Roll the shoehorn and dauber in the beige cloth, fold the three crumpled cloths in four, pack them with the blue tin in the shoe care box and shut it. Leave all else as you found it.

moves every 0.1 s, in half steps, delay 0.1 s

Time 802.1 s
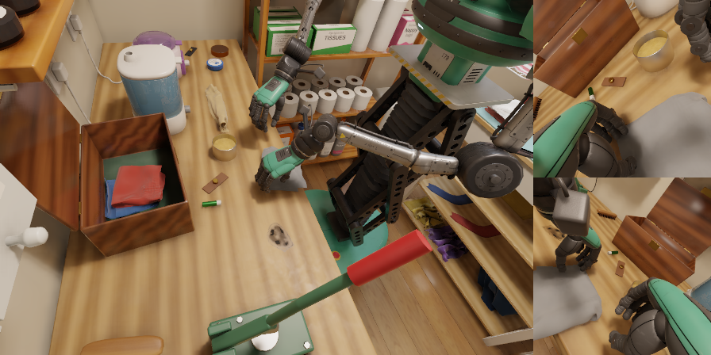C551 R515632411502598483428490432024t515527624i521566626m504566625r487567622l472569610e556560513 L519647371507600501598493516033t515477624i521429625m504428626r487428622l472426609e619591341

L490488497
L494476499
L498470500
L500472498500502500500
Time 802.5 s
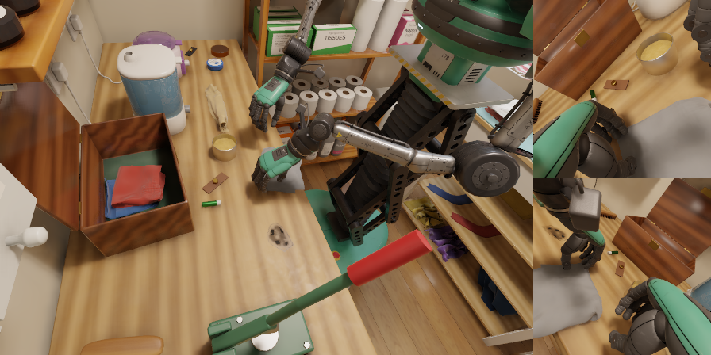C551 R515632411502598483428490432024t515527624i521566626m504566625r487567622l472569610e556560513 L517645370507600501598493516033t515477624i521429625m504428626r487428622l472426609e617591340

L504480500500512502500
L508488501500524504500
L510494503501530506500
L512494503501532506500
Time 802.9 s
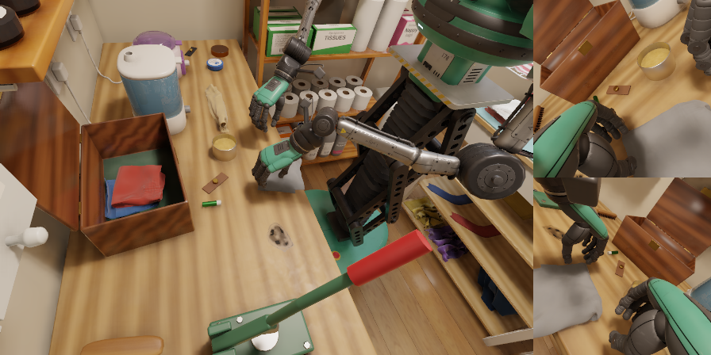C551 R515632411502598483428490432024t515527624i521566626m504566625r487567622l472569610e556560513 L518641370505600500600495506034t515477624i521429625m504428626r487428622l472426609e619589336

L512494503501532506500
L510492503501530506500
L506496501500518504500
L502498500500508502500
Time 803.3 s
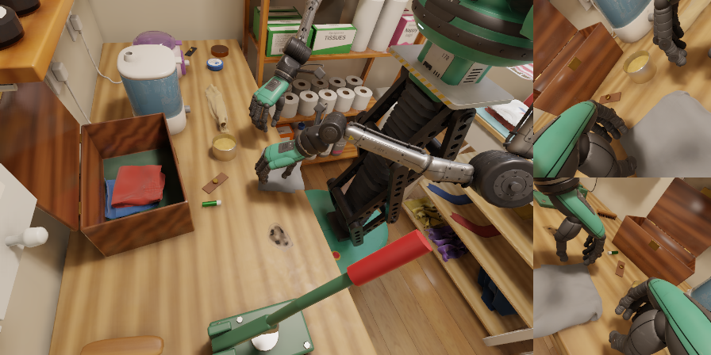C551 R515632411502598483428490432024t515527624i521566626m504566625r487567622l472569610e556560513 L520640371500600500599500485034t515477624i521429625m504428626r487428622l472426609e621587331

hold
hold
hold
L506502495500500502500t500506501i500494500m500495500r500495500l500494500
L511506493500500504500t500512501i500488500m500489500r500489500l501492500
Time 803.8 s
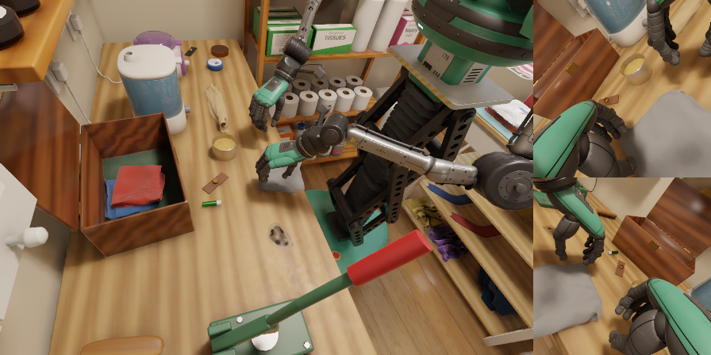C551 R515632411502598483428490432024t515527624i521566626m504566625r487567622l472569610e556560513 L520640371500600500599500483034t515477624i521429625m504428626r487428622l472426609e622587330

L515508491500500504500t500513500i500487500m500487500r500487500l501489500
L513506491500500504500
L513506489501500506500
L513506489t500502500l499497500
